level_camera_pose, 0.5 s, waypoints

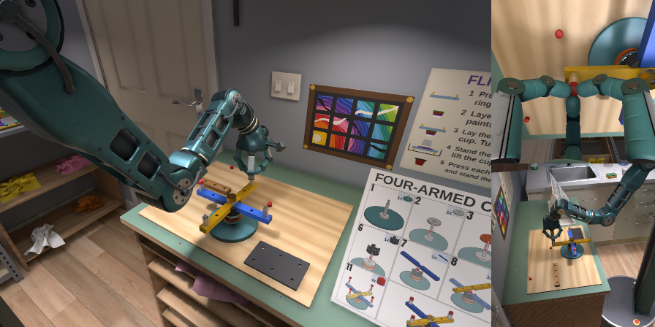R 15 425 665, -1 100 -1, -91 -1 -42, 9, tips 0 -12 137, 12 7 137, -11 6 137. Base. Camera 547, -1 50 87, 100 1 0
R504606416499600499409499458009t500500500i500500500m500500500 B500500500

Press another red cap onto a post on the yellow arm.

R504606416500600499409499458000t500516487i479488481m521488480
